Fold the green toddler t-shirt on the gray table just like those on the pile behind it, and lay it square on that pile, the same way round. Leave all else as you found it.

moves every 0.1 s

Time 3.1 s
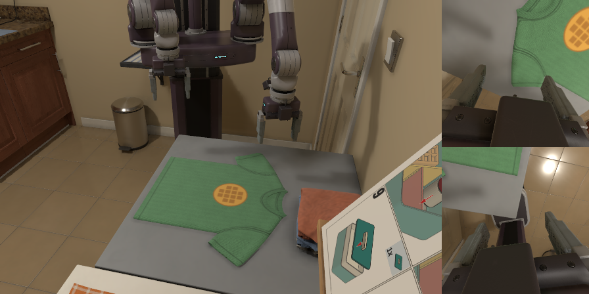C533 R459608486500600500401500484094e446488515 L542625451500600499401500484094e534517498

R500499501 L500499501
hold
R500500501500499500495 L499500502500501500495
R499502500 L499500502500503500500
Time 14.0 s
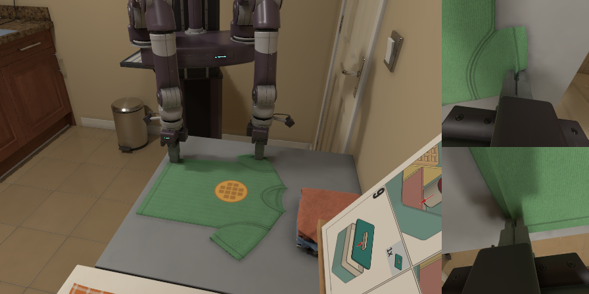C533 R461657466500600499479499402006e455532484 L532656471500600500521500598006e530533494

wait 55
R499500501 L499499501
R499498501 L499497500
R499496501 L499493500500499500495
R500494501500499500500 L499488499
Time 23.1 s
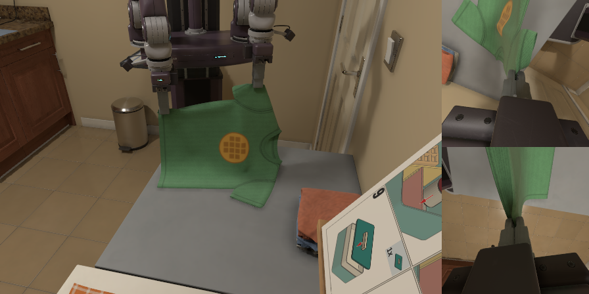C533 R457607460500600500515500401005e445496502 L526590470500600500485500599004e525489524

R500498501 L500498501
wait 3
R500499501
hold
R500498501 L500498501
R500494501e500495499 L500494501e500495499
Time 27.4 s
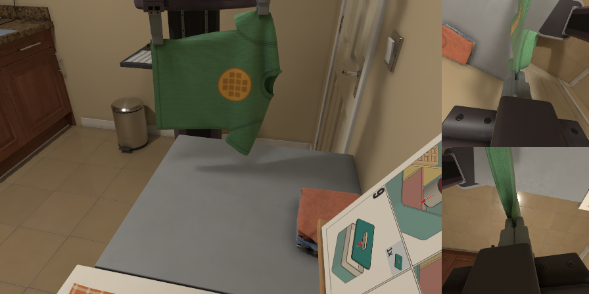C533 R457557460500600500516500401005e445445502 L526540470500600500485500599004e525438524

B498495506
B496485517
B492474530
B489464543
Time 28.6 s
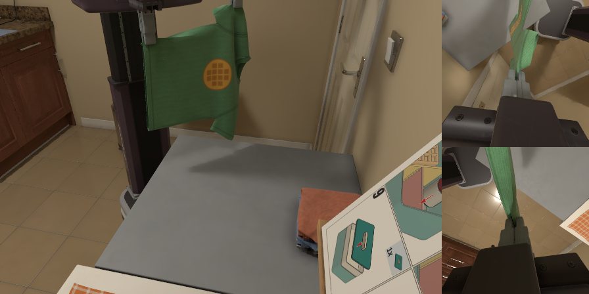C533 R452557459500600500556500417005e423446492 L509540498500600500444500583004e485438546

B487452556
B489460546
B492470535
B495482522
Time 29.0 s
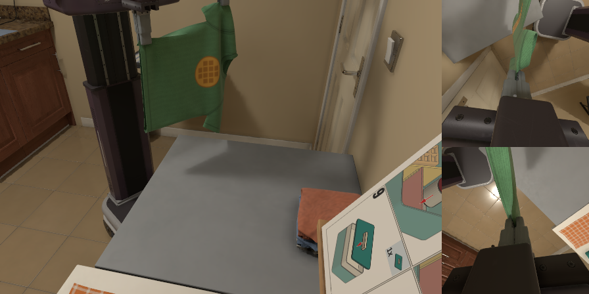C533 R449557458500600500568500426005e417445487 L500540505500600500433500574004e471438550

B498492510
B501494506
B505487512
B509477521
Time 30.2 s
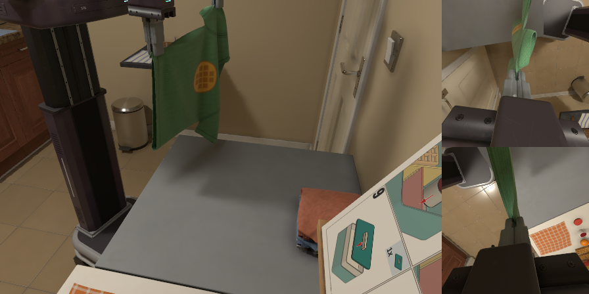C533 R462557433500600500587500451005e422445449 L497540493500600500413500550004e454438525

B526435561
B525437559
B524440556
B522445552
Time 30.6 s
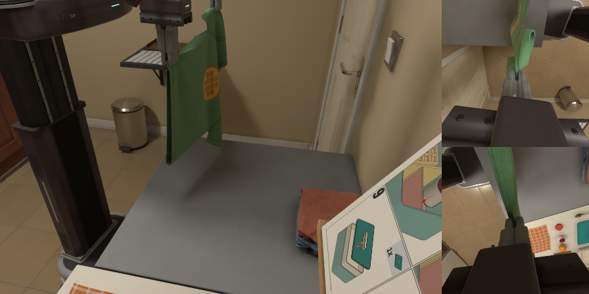C533 R473557418500600500594500467005e430445428 L496540483500600500406500534004e449438509

B519451547
B516458540
B513465533
B510474525
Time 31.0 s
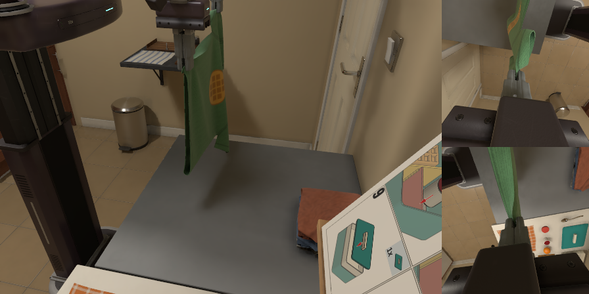C533 R482557410500600500598500478005e438445415 L497540478500600500402500522004e446438497

B506483516
hold
hold
hold
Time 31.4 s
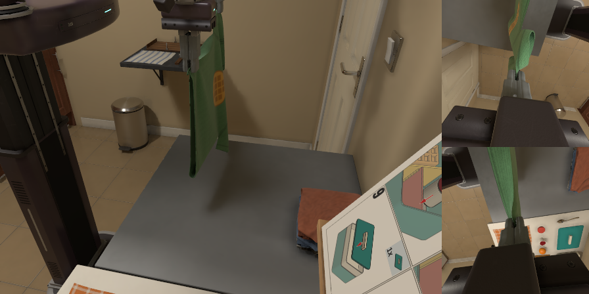C533 R484557409500600500598500481005e440445412 L497540477500600500402500519004e446438494

hold
hold
hold
hold
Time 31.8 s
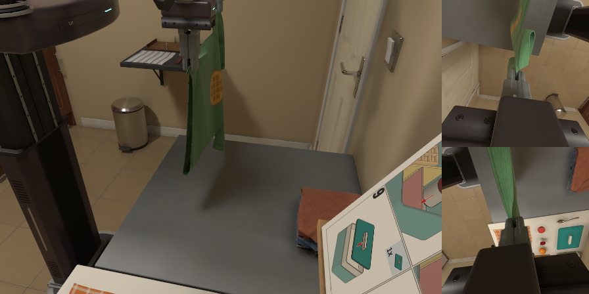C533 R484557409500600500598500481005e440445412 L497540477500600500402500519004e446438494

hold
hold
hold
hold
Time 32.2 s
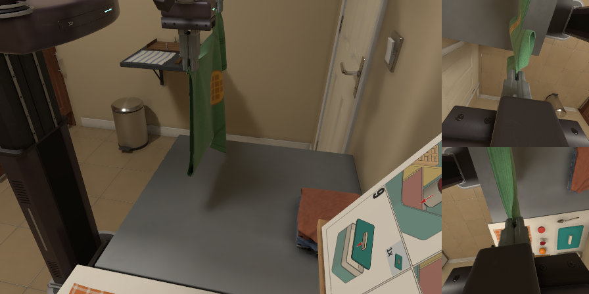C533 R484557409500600500598500481005e440445412 L497540477500600500402500519004e446438494

hold
hold
hold
hold
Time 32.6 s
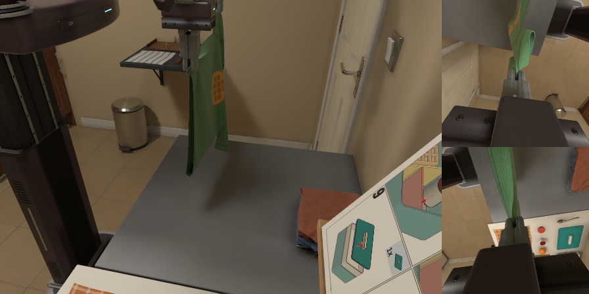C533 R484557409500600500598500481005e440445412 L497540477500600500402500519004e446438494

hold
hold
hold
hold
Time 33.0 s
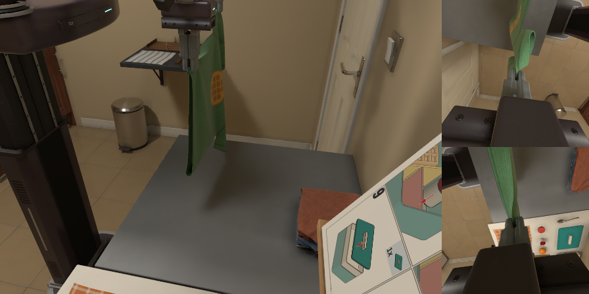C533 R484557409500600500598500481005e440445412 L497540477500600500402500519004e446438494

hold
hold
hold
hold
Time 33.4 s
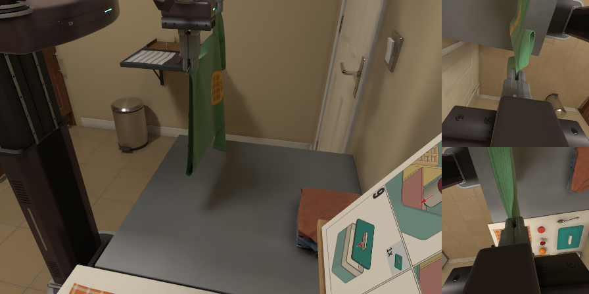C533 R484557409500600500598500481005e440445412 L497540477500600500402500519004e446438494

hold
hold
hold
hold
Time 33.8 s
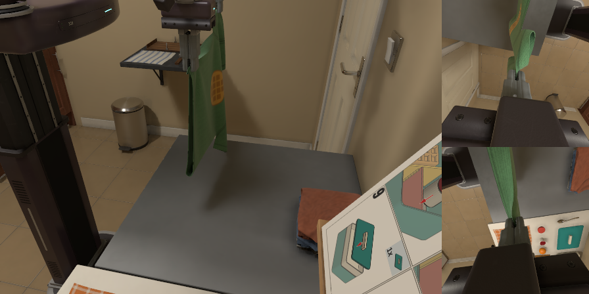C533 R484557409500600500598500481005e440445412 L497540477500600500402500519004e446438494

hold
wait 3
R496499501 L496499501
R493499501 L493499501
R489499502 L489499502
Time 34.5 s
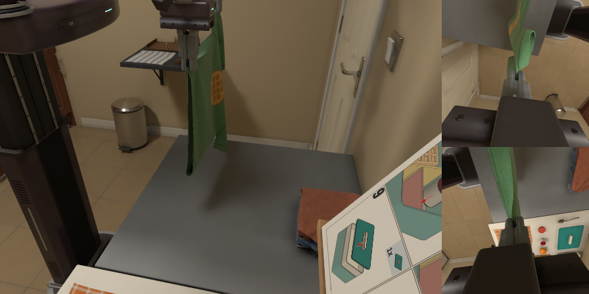C533 R483557409500600500598500481005e439445412 L496540477500600500402500519004e445438494

R484500503 L484499503
R480500504 L479499504
R476500505500500501500 L476499505
R473500505 L473499505
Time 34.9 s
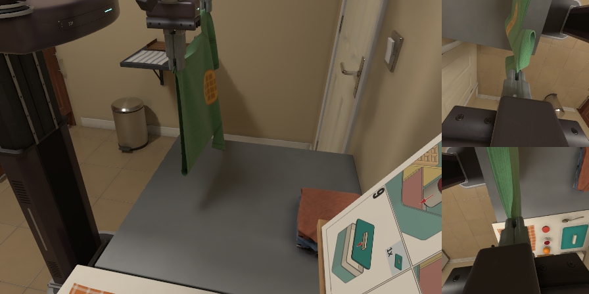C533 R477557411500600500598500481005e435442413 L490540479500600500402500519004e440435496

R471500506 L471500506
R468501506500500501500 L469500506
R467501507 L468499507
R467501507500500501500 L466499507
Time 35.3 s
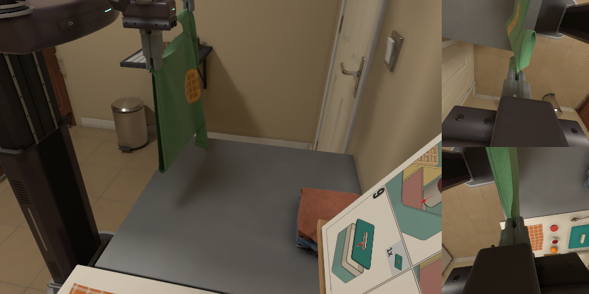C533 R462558413499600500598501481005e430439414 L476540481501600500402501519004e432432498

R467501507500500501500 L466500507
R467501506500500502500 L467500506
R468501506 L469500506
R470502506 L470500506
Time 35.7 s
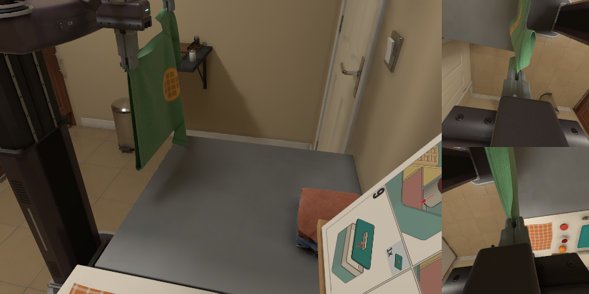C533 R449559416498600500598502481005e424437416 L462541484501600500402501519004e422429501

R472502505500500501500 L472501506
R475502505500500502500 L475501505
R478502504 L478500504
R483503503500500501500 L483500503
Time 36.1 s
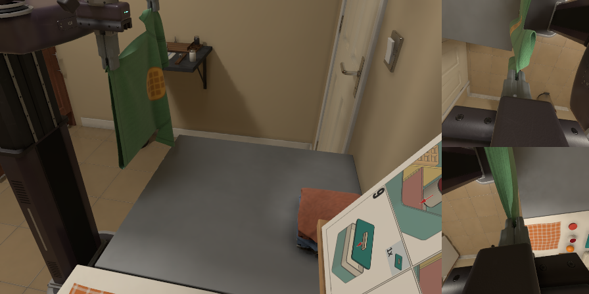C533 R438560418496600500598504481005e420436417 L452541486501600500402501519004e414428504

R487503502500500501500e494503502 L487502503
R490505502500500502500 L490504502e499500500
R492508502500500502500e505506502 L492506501e505498497
R494512501500500502500 L494510501
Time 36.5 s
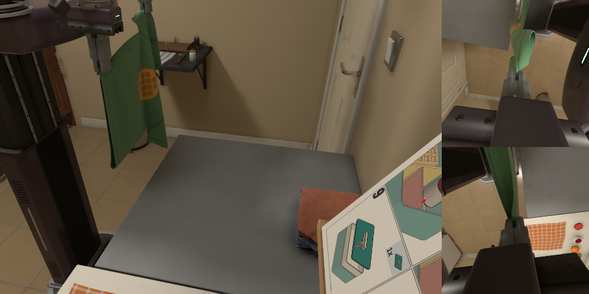C533 R434562419494600499598506481005e421437418 L447543487500600500402500519004e413428504

R495515501500500502500 L495514501
R496516501499500502500 L495515501
R496516501499500502500 L495516501
R496515500500500502500 L496515501
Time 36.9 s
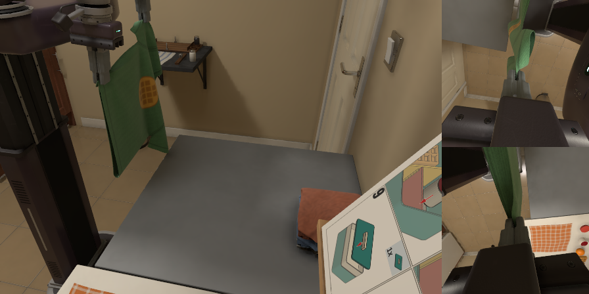C533 R432569420491600498598509481005e428443420 L445550487500600500402500519004e419430501

R497513500 L498512501
R501510499 L502510500
R506508499 L506507498
R511506498500500499500 L512506497
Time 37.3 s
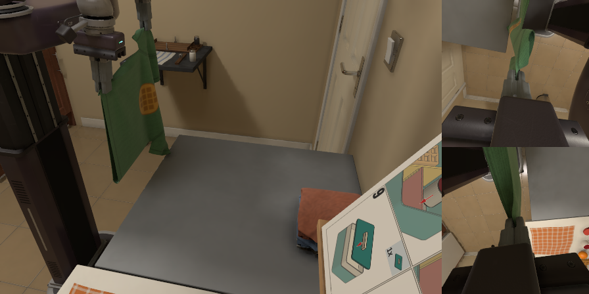C533 R433574420490599499598510481005e433448420 L446555487500600500402500519004e425432498

R516505497 L518505496
R520505496500500499500 L522505496500500500500
R523504496 L525504495
R525504495501500499500 L527504495
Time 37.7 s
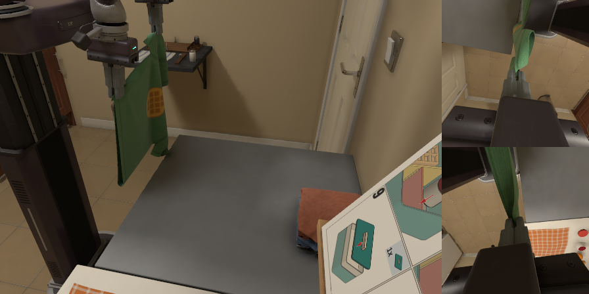C533 R441577418491600499598509481005e437451418 L455557485499600500402499519004e432435496

R525505495501500498500 L528505494
R524506495 L527506494
R523507496 L525507495
R523509496500500498500 L524510495
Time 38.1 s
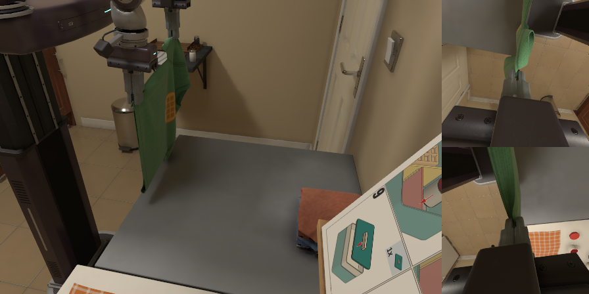C533 R452580416492600500598508481005e442454416 L467560483499600500402499519004e441439494

R524512495 L525513495
R526516495500500497500 L526516495
R527520495500500497500 L528519495
R527521495500500497500 L528521494
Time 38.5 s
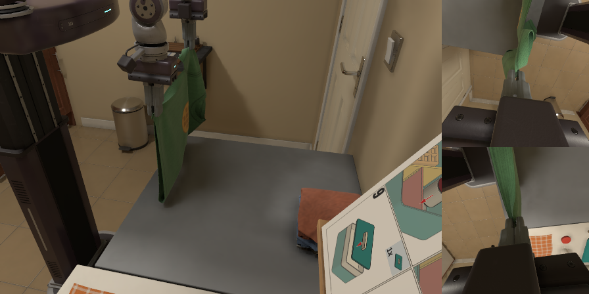C533 R463587414495600500598505481005e449462414 L479567481499600500402499519004e452447491

R526521495499500496500 L527522494
R523519495 L524520495
R520517496500500497500 L520517496
R514512497 L515512497
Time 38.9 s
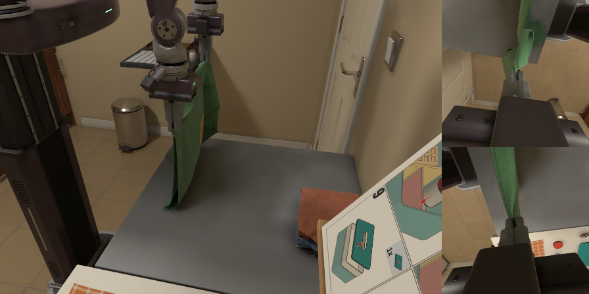C533 R474595411498600500598502481005e455471413 L490576478499600500402499519004e461456488

R509508498500500498500 L509508498
L503503500
Re495503500 L500500500e502501500
hold
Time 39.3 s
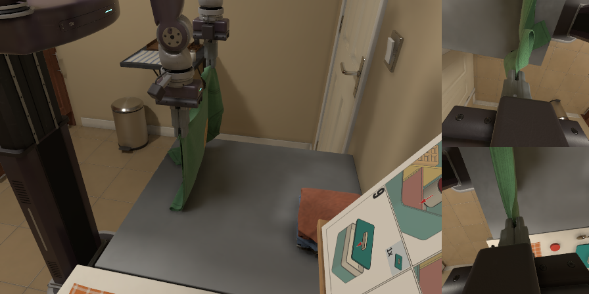C533 R476598411500600500598500481005e455474412 L493578478500600500402500519004e463459488

hold
hold
hold
hold
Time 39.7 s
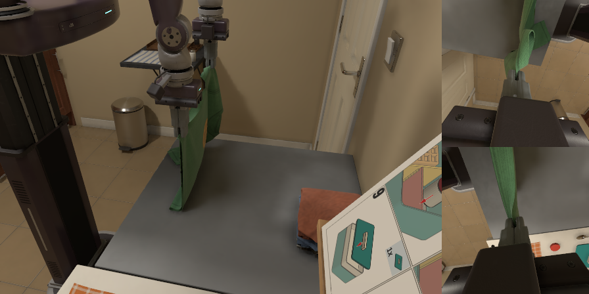C533 R476598411500600500598500481005e454474412 L493578478500600500402500519004e463459488

hold
hold
hold
hold
hold
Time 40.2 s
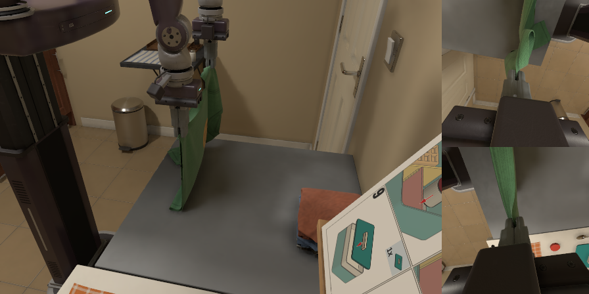C533 R476598411500600500598500481005e454474412 L493578478500600500402500519004e463459488

hold
hold
hold
hold
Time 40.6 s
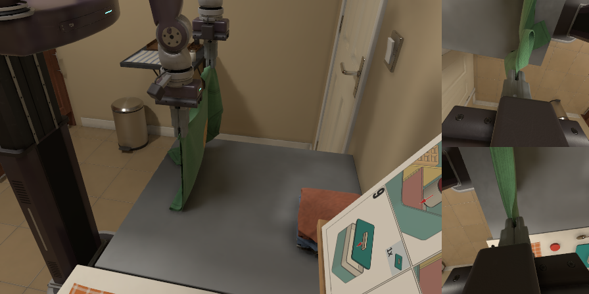C533 R476598411500600500598500481005e454474412 L493578478500600500402500519004e463459488

hold
hold
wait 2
R501501500 L501501500
R504504500500500499500 L504503500500500499500
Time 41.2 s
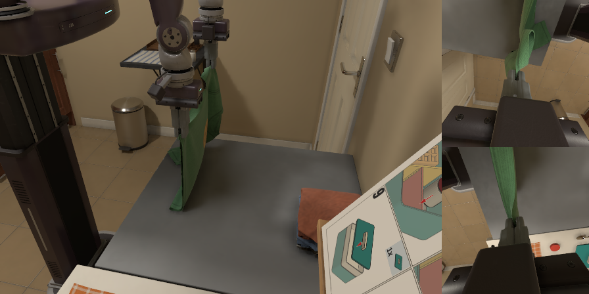C533 R476598411500600500598500481005e455474412 L493579478500600500402500519004e464459488

R508507499500500498500 L508507499499500498500
R511510498500500497500 L512510498499500498500
R513513497500500496500 L516513497499500497500
R516516497499500496500 L519516496499500496500
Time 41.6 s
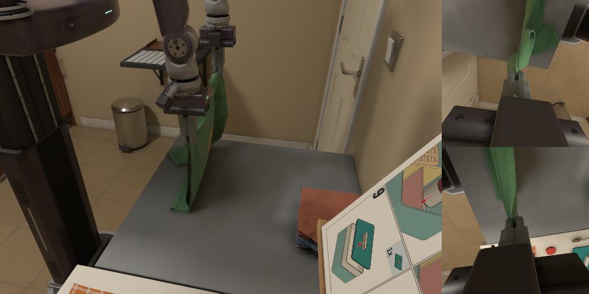C533 R481602410504600500598497481005e457479411 L498583477502600499402503520004e467463487

R519518496499500495500 L521518496499500496500
R520519496500500495500 L523519496499500496500
R521520496500500494500 L524520496499499495500
R522521496499500494500 L524521496498499495500
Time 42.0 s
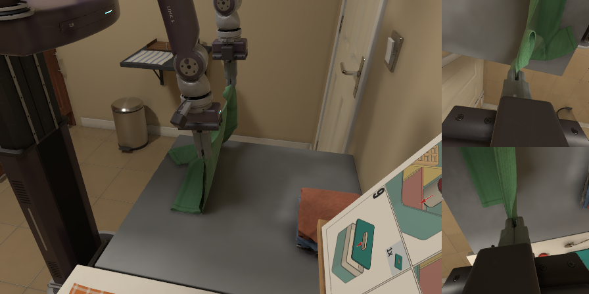C533 R491612408511599499598489481005e460488410 L510593475508600498402509519004e472473486

R521521496499500494500 L523521496498500495500
R521520496500500494500 L523520496499500494500
R519518497500500494500 L521518496499500494500
R517517497499500494500 L518518496498500495500
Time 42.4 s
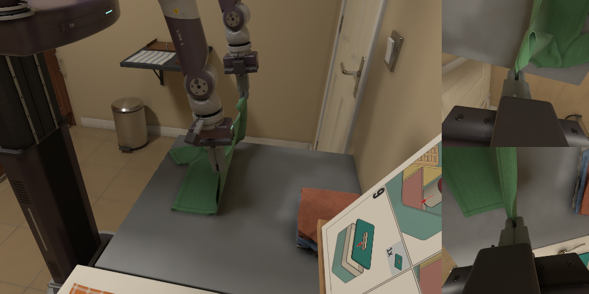C533 R500621407518598499596482481005e462499410 L519602473515599496403515519004e476483486

R517517497499500493500 L516517497498500495500
R517518497499500493500 L515517497499500495500
R517518497499500493500 L515518497499500494500
R518519496499500493500 L516520497498500493500
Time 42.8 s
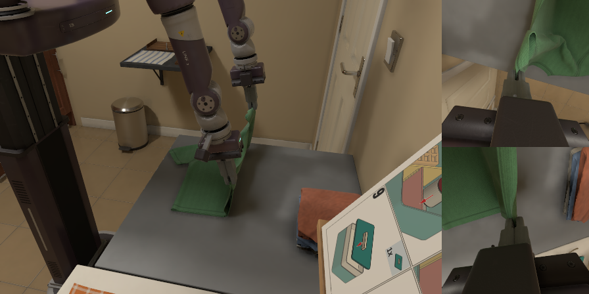C533 R507628405526597498595474481005e463509409 L525609472520598494404521519004e479493485

R519520496499500493500 L516520497498500493500
R518520496499500492500 L516520497498500493500
R518520496499500492500 L515520497498500493500
R517519497499500492495 L514519498498500493500
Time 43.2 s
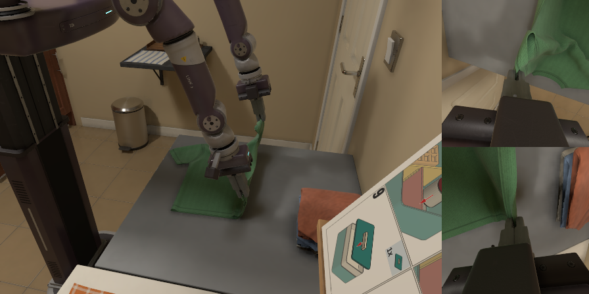C533 R516639404536593497591464482005e461522409 L533619470530595491407531518004e480504486

R515518497499500492500 L513517498498500494500
R514516497499500493500 L512516498498500494500
R512513497499500494500 L510514498499500495500
R510510498500500495500 L507511498499500496500
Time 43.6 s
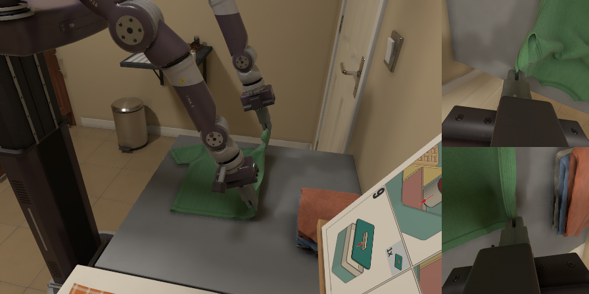C533 R522646402544590496588456482004e458535409 L538626469536593489409538518004e480514486

R507507499500500496500 L505507499499500497500
R504504499500500497500 L503504500499499497500
R501501499 L501501500
Re496505500
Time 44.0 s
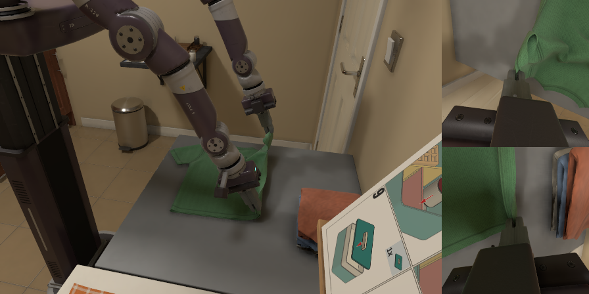C533 R524648402547588496587453482004e457539408 L540628469539591489410541517004e480517486

Re496505501
Re495505501
Re495505501
Re495505501
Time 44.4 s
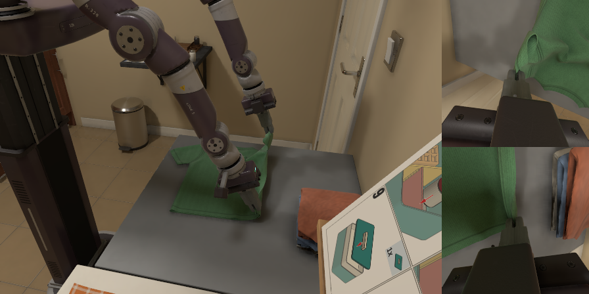C533 R524648402547588496587453482004e457539408 L540628469539591489410541517004e480517486

Re495505501
Re495505501
Re495505501
Re495505501
Re495505501
Re495505501
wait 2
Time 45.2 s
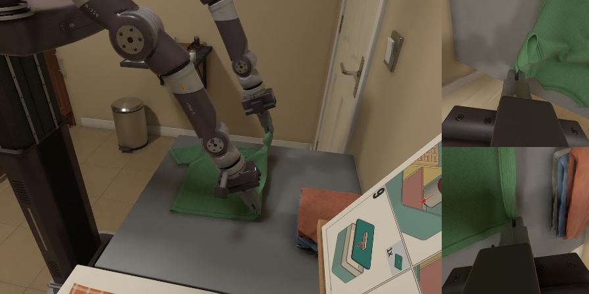C533 R524648402547588496587453482004e457539408 L540628469539591489410541517004e480517486

R499499499 L498499499
R499499498e496504499 L498499498
R498499497499500500500 L498499497
R499498495 L498499496
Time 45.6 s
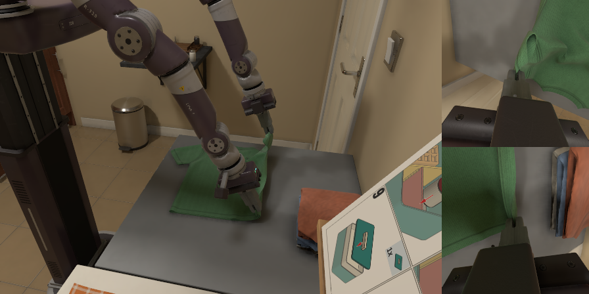C533 R523648401546588495587453482004e457539408 L539628468539591489410540517004e479517486

R497500495 L498500496500501500500
R498499494 L498499495
R498500494499501500500 L497500495499500500500
R499499494 L497499495
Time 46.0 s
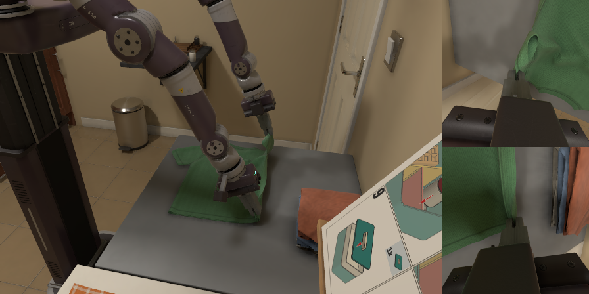C533 R523648399546588495587453482004e457540407 L539629466539591488410540517004e479518485

R498499495 L497499496
R498499495 L498499496
R499499496 L498500497
R499499498 L498499498
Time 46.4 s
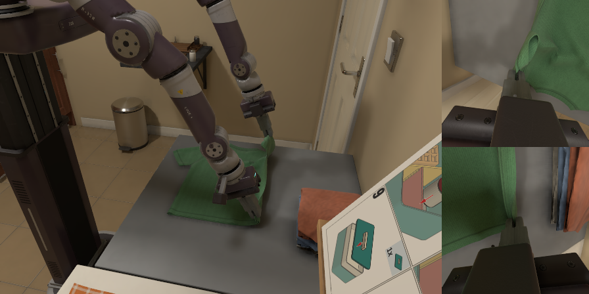C533 R523648396546588494587453482004e456540406 L538629465539591488410540517004e479518484

R499498498 L498499499
R499498499499500499500
hold
hold
